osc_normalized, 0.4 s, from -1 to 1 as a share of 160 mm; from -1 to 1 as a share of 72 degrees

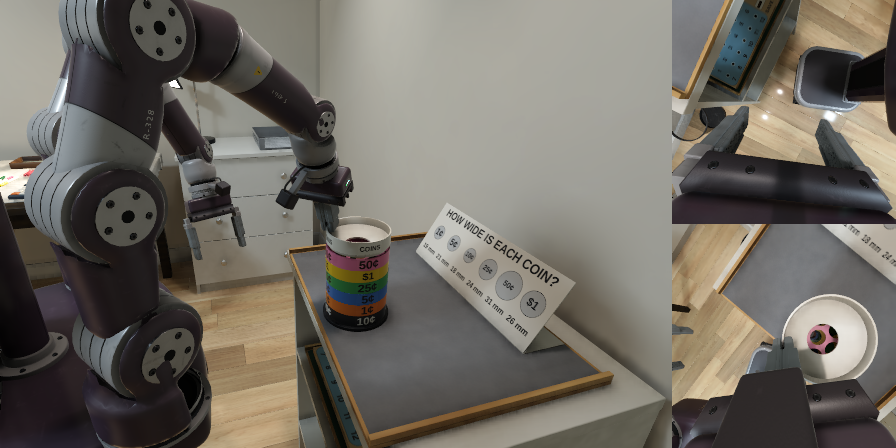R 423 -47 195, 34 22 -91, 50 -87 -2, 4. L 299 216 69, 3 -34 -94, -100 3 -5, 94. Camera 21 -601 486, 55 73 -40, 80 -60 1

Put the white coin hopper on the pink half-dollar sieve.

[-0.002, -0.003, -0.043, 0.000, 0.000, 0.000, 1.00, 0.000, 0.000, 0.000, 0.000, 0.000, 0.000, -1.00]
